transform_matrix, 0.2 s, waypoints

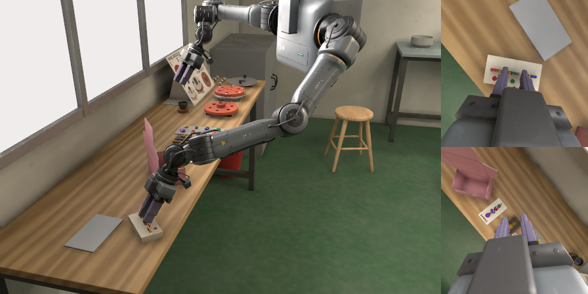R 458 -251 293, 55 10 -83, 38 -91 15, 28. L 741 301 47, 54 6 -84, 12 -99 0, 28. Base. Camera 916 1377 767, -33 -85 -42, -93 37 -1
right matrix: 0.742 0.383 0.551 0.458 0.397 -0.912 0.099 -0.251 0.541 0.145 -0.829 0.293; gripper: 0.028
left matrix: 0.833 0.118 0.541 0.741 0.099 -0.993 0.064 0.301 0.545 0.000 -0.839 0.047; gripper: 0.028
base: 0.000 0.000 0.000

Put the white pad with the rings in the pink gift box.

right matrix: 0.742 0.383 0.551 0.458 0.397 -0.912 0.099 -0.251 0.540 0.145 -0.829 0.292
left matrix: 0.833 0.118 0.541 0.741 0.099 -0.993 0.065 0.301 0.544 0.000 -0.839 0.044
